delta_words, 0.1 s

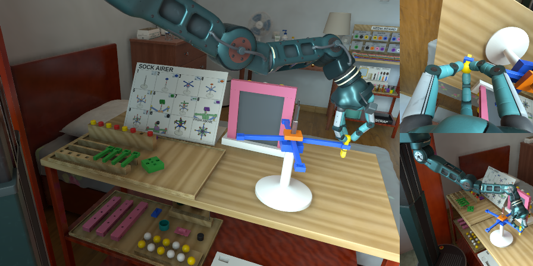R 413 346 755, 15 99 6, -88 11 47, 14, tips 0 -15 151, 13 7 151, -14 8 152. Base. Camera 1340, 1 42 91, 100 -3 0

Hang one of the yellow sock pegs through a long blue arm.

R down 11 away 1 tipaway 0 close 14t500512494i484491490m517490490 B500500500
